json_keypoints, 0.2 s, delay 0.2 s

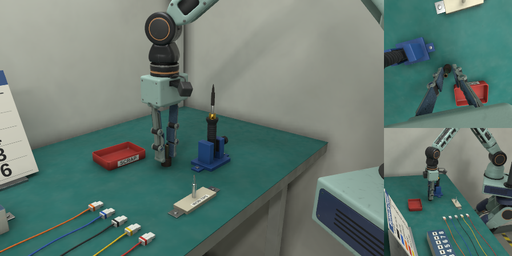R 427 327 40, 1 0 -100, -51 86 0, 26. Camera -281 518 361, 88 -32 -34, -34 -94 1
{"arm": {"points": [425.9, 326.1, 160.3, 438.6, 306.6, 40.3, 414.7, 346.4, 40.3]}}

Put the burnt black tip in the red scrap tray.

{"arm": {"points": [425.8, 326.0, 165.2, 438.6, 306.5, 45.2, 414.7, 346.3, 45.1]}}
